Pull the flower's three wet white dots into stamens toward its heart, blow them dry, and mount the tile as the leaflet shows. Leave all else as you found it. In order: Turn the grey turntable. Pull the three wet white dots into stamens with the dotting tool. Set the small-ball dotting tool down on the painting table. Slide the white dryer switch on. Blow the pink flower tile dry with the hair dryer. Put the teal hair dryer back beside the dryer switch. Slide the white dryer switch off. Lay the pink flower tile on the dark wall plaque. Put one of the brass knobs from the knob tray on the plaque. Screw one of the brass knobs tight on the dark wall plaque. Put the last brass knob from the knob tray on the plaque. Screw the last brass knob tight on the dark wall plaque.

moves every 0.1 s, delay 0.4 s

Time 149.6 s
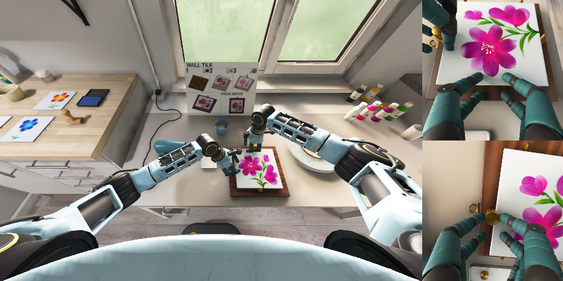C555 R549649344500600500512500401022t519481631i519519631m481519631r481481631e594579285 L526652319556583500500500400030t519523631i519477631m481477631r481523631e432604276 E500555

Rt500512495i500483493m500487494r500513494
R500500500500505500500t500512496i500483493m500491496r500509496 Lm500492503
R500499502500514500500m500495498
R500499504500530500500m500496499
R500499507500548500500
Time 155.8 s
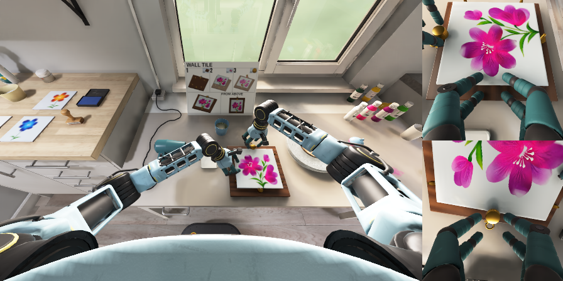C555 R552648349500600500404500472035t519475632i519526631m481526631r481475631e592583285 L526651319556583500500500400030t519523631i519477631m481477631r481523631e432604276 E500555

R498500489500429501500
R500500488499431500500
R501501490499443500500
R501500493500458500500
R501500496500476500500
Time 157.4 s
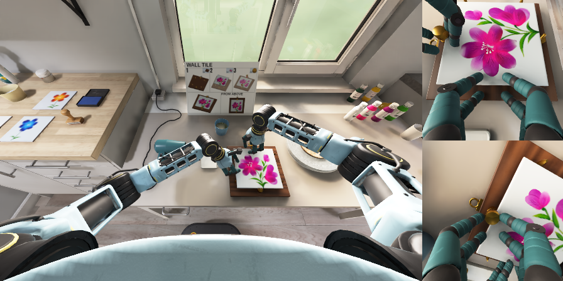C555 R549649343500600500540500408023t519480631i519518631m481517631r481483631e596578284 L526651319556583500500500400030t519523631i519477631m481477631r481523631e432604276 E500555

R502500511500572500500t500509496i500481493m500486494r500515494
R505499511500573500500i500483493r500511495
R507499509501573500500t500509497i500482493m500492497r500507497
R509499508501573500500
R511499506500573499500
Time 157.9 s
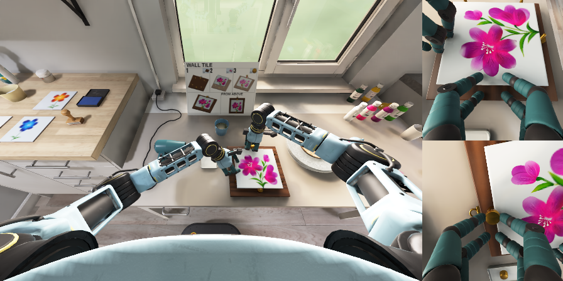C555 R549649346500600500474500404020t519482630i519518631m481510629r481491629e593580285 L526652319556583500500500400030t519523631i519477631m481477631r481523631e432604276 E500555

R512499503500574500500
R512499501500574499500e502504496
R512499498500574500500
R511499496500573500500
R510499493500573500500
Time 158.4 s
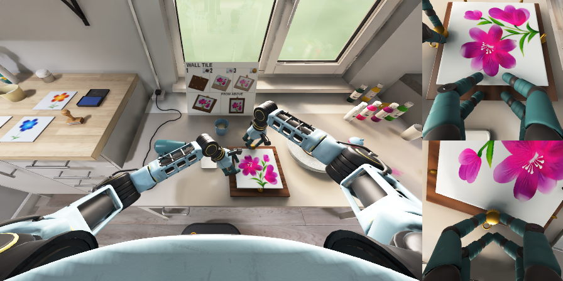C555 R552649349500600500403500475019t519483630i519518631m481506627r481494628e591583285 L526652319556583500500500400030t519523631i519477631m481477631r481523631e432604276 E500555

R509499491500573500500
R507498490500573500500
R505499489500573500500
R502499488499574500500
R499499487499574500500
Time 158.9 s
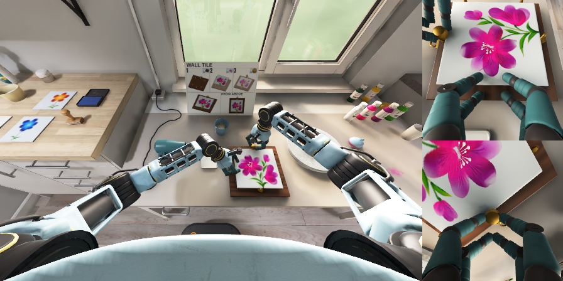C555 R557649348500600500431500573018t519483630i519517631m481506627r481494628e593586281 L526652319556583500500500400030t519523631i519477631m481477631r481523631e432604276 E500555

R496499488500574500500e497512490
R494498489500573500500
R492498490500573500500
R490498492500573500500
R488499495500574500500 Lr500501500
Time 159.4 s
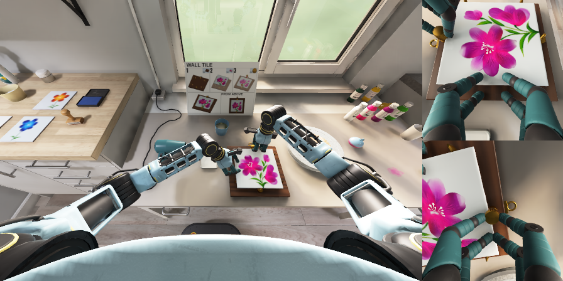C555 R558649343500600500530500595018t519482630i519517631m481506627r481494628e593591276 L526652319556583500500500400030t519523631i519477631m481477631r481523631e432604276 E500555

R488499497500574500500
R488499500500574500500e479514497
R489499502500571499500
R491498504500559499500
R493498504500544499500
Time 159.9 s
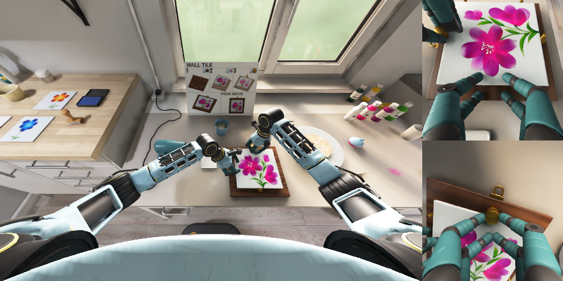C555 R554649340500600500598500520018t519482631i519516631m481506627r481494628e590597272 L526652318556583500500500400030t519523631i519477631m481477631r481523631e432604276 E500555

R496498502501526500500 Lm500494501
R498499501 Lr500501501
R499499500501504500500
hold
hold
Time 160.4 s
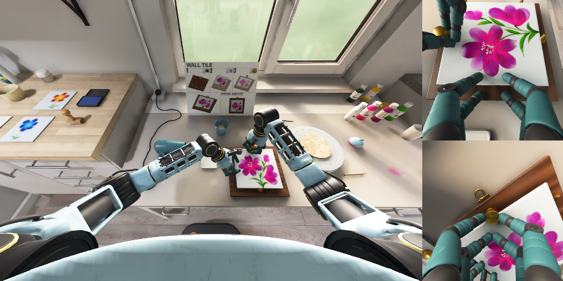C555 R550649341500600499579500438019t519482630i519517631m481506627r481494628e581602272 L526652319556583500500500400030t519523631i519477631m481477631r481523631e432604276 E500555

hold
hold
R500498500 Lm500495502
R500497500
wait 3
R500497500500495499500t500508498i500487495m500495498r500505498
R501497499500487499500t500503499i500496498m500498499r500502499
R504497498500467500500t500499500i500501500m500501500r500499500
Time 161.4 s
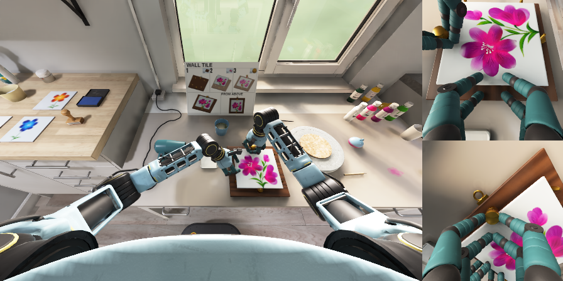C555 R550649341499600500574500433019t519482631i519517631m481506627r481494628e580603271 L526652319556583500500500400030t519523631i519477631m481477631r481523631e432604276 E500555

R507497497500448500500t500497500i500503500m500503500r500497500
R511498496500433500500t500495500i500504500m500505500r500495500e526485503
R512500497500427500500t500492500i500507500m500514502r500486502
R513500499500426500500t500496501m500514503r500486503
R512500502499426501500t500498500i500503499m500512502r500488502
R510499506499425501500m500507501r500493501 Lm500495502
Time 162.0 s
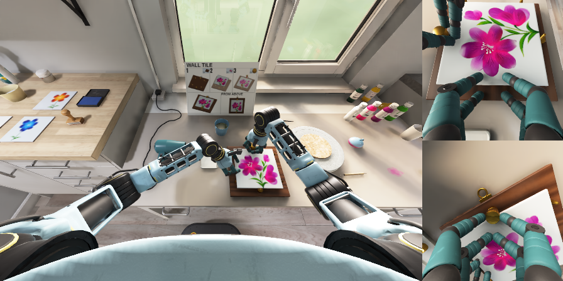C555 R551648341500600500591500458023t519481631i519520631m481508628r481492628e583602272 L526652319556583500500500400030t519523631i519477631m481477631r481523631e432604276 E500555

R509500508499425500500m500504501r500496501
R507500510500425500500r500497501 Lm500496501
R505500511500426500500
R502499512500426501500m500501500
R500499512500425501500i500500501
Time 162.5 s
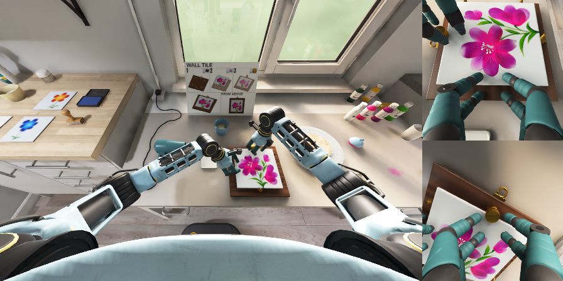C555 R556648341500600500581500559035t519475631i519525631m481523630r481477630e592595274 L526652319556583500500500400030t519523631i519477631m481477631r481523631e432604276 E500555

R497499511500425500500
R494500511500425500500e497486514
R492500509500425500500
R490500508500425500500
R489499505500426500500
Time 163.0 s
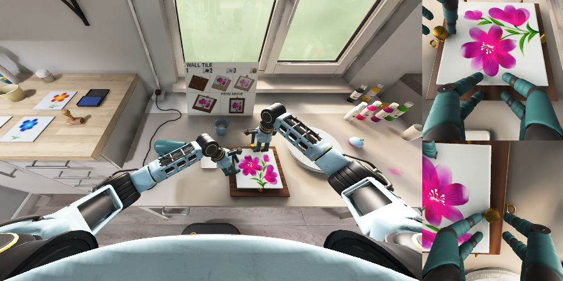C555 R558648346500600500486500599035t519475631i519526631m481525631r481475631e593589278 L526652319556583500500500400030t519523631i519477631m481477631r481523631e432604276 E500555

R488499503500426500500
R488499500500426500500
R488500497500425500500
R488500494500425500500
R490500493500425500500
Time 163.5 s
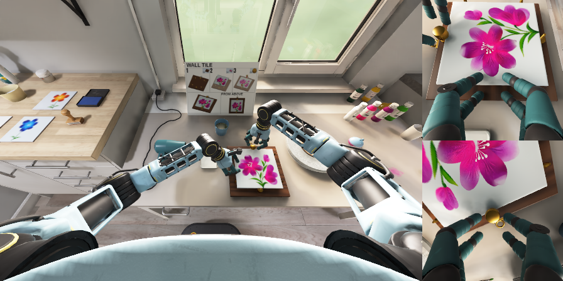C555 R555648349500600500406500534035t519475631i519526631m481525631r481475631e592584283 L526652319556583500500500400030t519523631i519477631m481477631r481523631e432604276 E500555

R492499491500425500500
R494500489500425500500
R497500488500426500500e509490500
R499501488499428500500
R501500490499441500500
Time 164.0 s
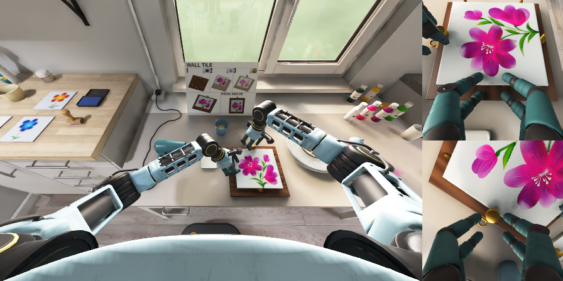C555 R550648348500600500426500433035t519475631i519526631m481525631r481475631e592582285 L526652319556583500500500400030t519523631i519477631m481477631r481523631e432604276 E500555

R501500493499457500500
R501500496500476500500
R501500498500489500500
hold
Lm500497501
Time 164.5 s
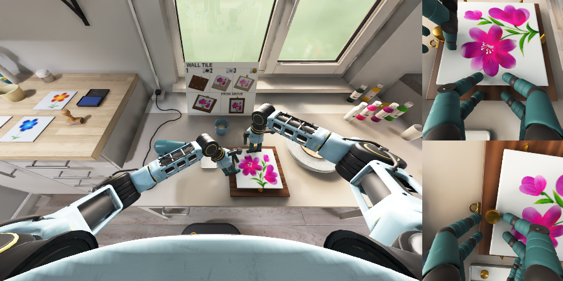C555 R549648344500600500520500402035t519475631i519526631m481525631r481475631e595578285 L526652319556583500500500400030t519523631i519477631m481477631r481523631e432604276 E500555

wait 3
Lr500501500
R500501499
hold
Lm500497502
hold
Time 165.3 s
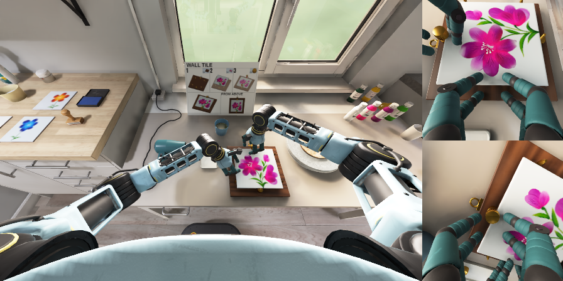C555 R549648343500600500540500408035t519475631i519526631m481525631r481475631e596578285 L526652319556583500500500400030t519523631i519477631m481477631r481523631e432604276 E500555

R499500500 Lr500500501
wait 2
R500501500t500511500i500489500m500489500r500511500 Lm500496501
R500501500500501500500t500503500i500494499m500496500r500505499
R500501501500509500500t500503500i500495500m500497500r500504500
R499501503500521500500i500495500m500495500r500505500
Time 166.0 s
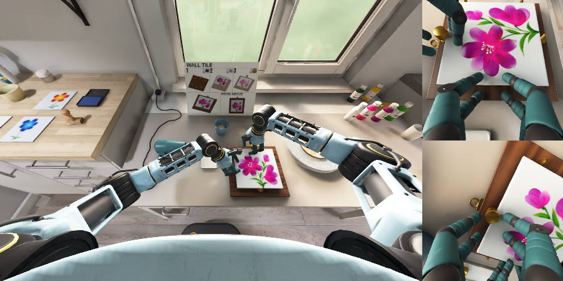C555 R549649343500600500540500408035t519475631i519526631m481525631r481475631e596578285 L526652319556583500500500400030t519523631i519477631m481477631r481523631e432604276 E500555

R498500507500540500500i500495500m500495500
R498500509500557500500i500499500
R499500511500568500500t500503499i500494498m500497499r500504498
R502500512500572500500t500507498i500488495m500492496r500509496 Lm500497501
R505500511500573500500t500510497i500482493m500487494r500514494
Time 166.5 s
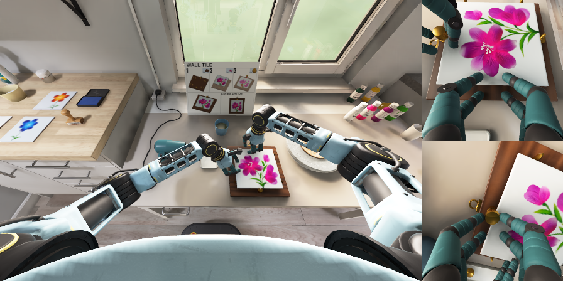C555 R549649343500600500527500404023t519480631i519518632m481518631r481482631e595578285 L526652319556583500500500400030t519523631i519477631m481477631r481523631e432604276 E500555

R507499510501573500500i500482493
R509499508501573499500t500510497i500481493m500492497r500508497e498504498
R511500506500573499500e499503498
R512499503500573500500
R512499501500573500500t500509497
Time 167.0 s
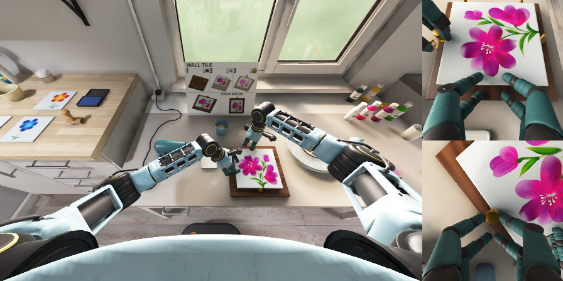C555 R549649348500600499436499423019t519482630i519518631m481508627r481494627e592581285 L526652319556583500500500400030t519523631i519477631m481477631r481523631e432604276 E500555

R512499498500573500500
R511500496500573500500
R510500493500573500500
R509500491500573500500
R507499490500574500500
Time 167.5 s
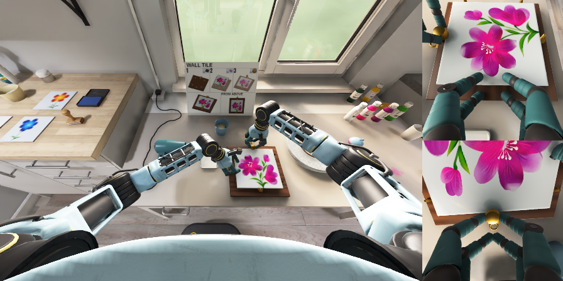C555 R554649349500600500402500518019t519483630i519517632m481507627r481494627e592584284 L526652319556583500500500400030t519523631i519477631m481477631r481523631e432604276 E500555

R505499488500574500500e504509489
R502499488500573500500 Lm500498501
R499500487500573500500
R496500488499573500500
R494500489499574500500
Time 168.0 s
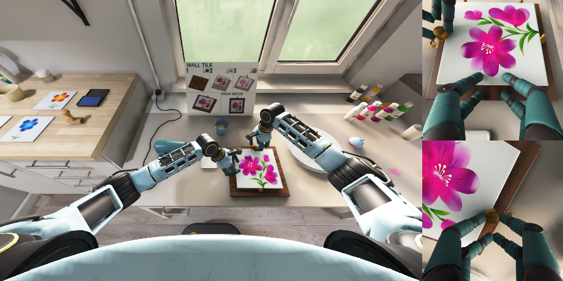C555 R558649346500600500467500595019t519482630i519517631m481507627r481494627e593588279 L526652319556583500500500400030t519523631i519477631m481477631r481523631e432604276 E500555

R492499490500573500500
R490499492500573500500
R488499494500573500500e486515494 Lr500500499
R488500497500573500500 Lr500500499
R488500500500574499500 Lr500499500
